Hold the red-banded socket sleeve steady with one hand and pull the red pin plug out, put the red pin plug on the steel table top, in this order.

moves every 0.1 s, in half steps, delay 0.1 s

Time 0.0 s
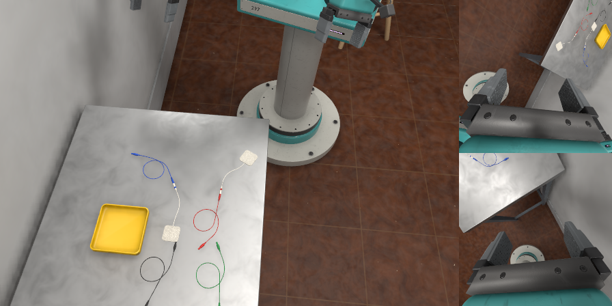C557 R448681475475586456410497544094 L565671438476586456409464480094

hold
R506504487500498500500 L492506489500500502500
R517510467500496500500 L481514470501500506500
R528518443500492502500 L470522450503498510500
R538522428499490504500 L460528433504498516500
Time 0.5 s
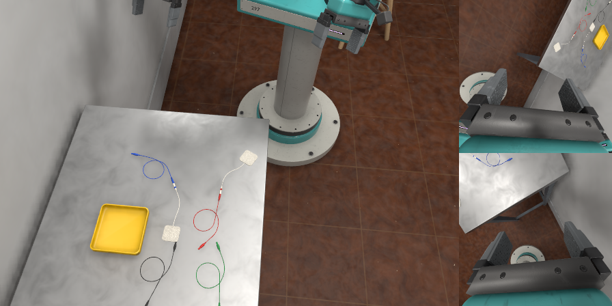C557 R450682472476586456410497543094 L563673435474586456409463480094

R544526417499490504500 L452534424505500518500
R546526414498490502500 L452534422505500519500
R544526413496492503500 L452534422503500520500
R543526411495492505500 L452536422503502522500
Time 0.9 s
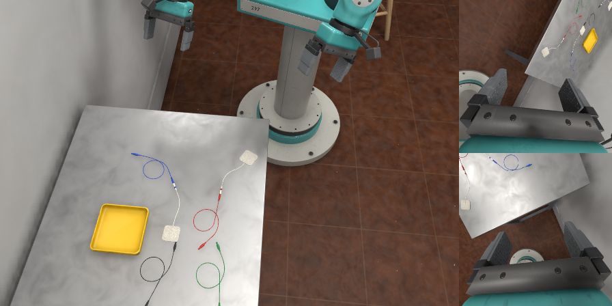C557 R460688452477585453407494535094 L552681417463584460416451477094

R543528411495492505500 L450536422505504521500
R544528413492492503490 L450534422505504521492
R542528415492494503500 L448532425505506523500
R541528411490494503481 L448534423506506525485
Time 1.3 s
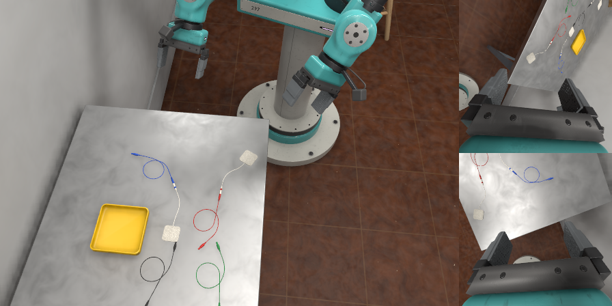C557 R470695433477583448405493530089 L541689401449578464424440477088

R539528411488494504500 L448536423505508523500
R540530413488496504490 L448536425505510523492
R541532411488496504500 L449538427508514525500
R539532411486496504490 L445538429508516527493
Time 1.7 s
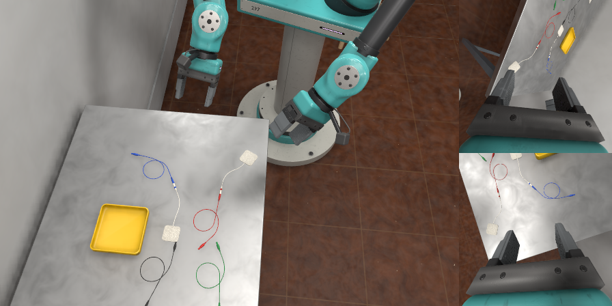C557 R479701414477578442404492528066 L529697385434569472434428478069

R538532414484498504500 L446540433510518525500
R536532414482498503489 L446542437510520525492
R535534410480498503500 L449544445509524521500
R532538412478498501489 L451544455509528517492
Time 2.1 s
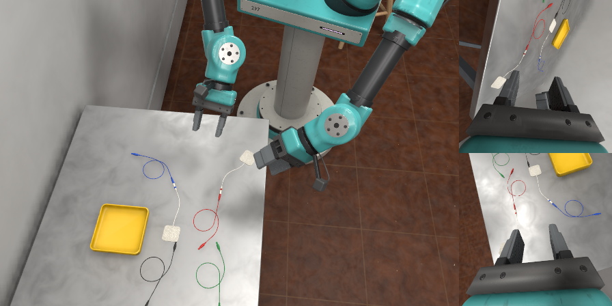C557 R487709394476570433404492527046 L517706371420558487444419481054

R528542415474498500500 L457542466510530513500
R522546416472498500500 L463542479511532508500
R514542433473498498500 L474534490508526503500
R504532457479498497500 L484526498506520499500
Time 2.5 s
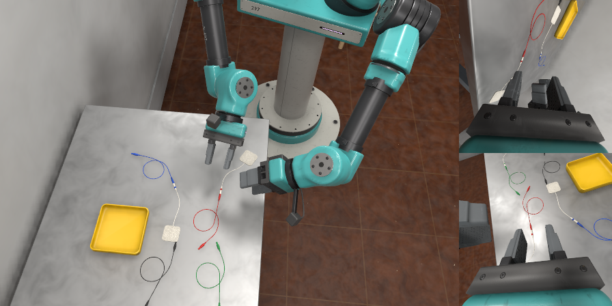C557 R493718376476557421404497527036 L509715365415552510447416487046

R499518480486498498500 L490512501502512500500
L496508501
R498500498 L498500500500500500500
hold
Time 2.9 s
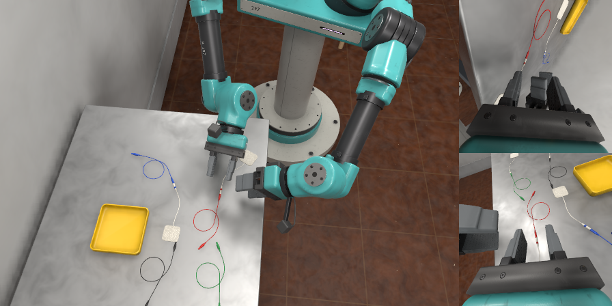C557 R494722372478550416403500526036 L507718365417553517445417490046

R498500500 L500500500
hold
R500502500500500500490
R501516496
R503532492500500500485
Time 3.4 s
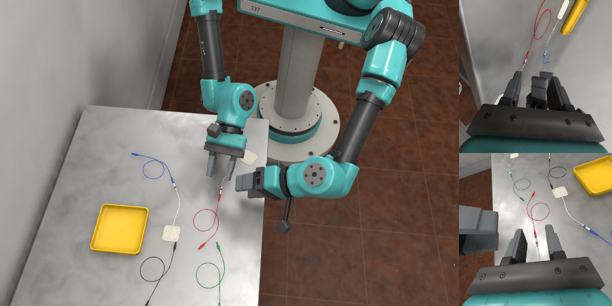C557 R493722372478550416403500526031 L507718365417553517445417490046

R504542489
R503540492
R501530496
R500518500
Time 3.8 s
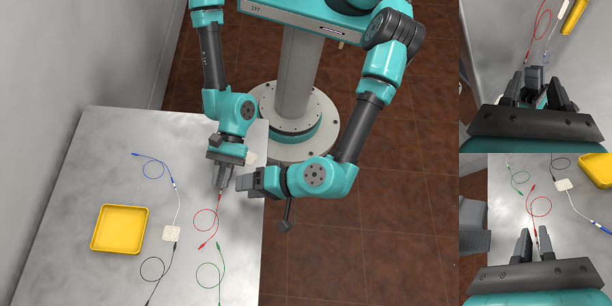C557 R494729370478550416403500526016 L507718365417553517445417490046

R502508500
R502506500
hold
hold
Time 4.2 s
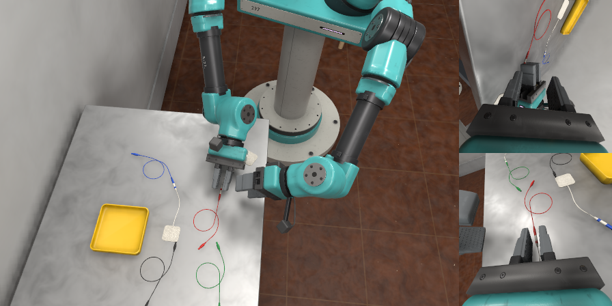C557 R494732370478550416403500526016 L507718365417553517445417490046

R500500500500500500484
hold
hold
hold
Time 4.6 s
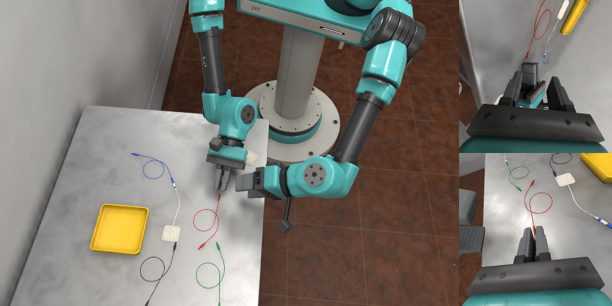C557 R494732370478550416403500526005 L507718365417553517445417490046

hold
hold
R500486502506494499500 L494502501502500500482
R503472506514488496500 L488506504502498500500
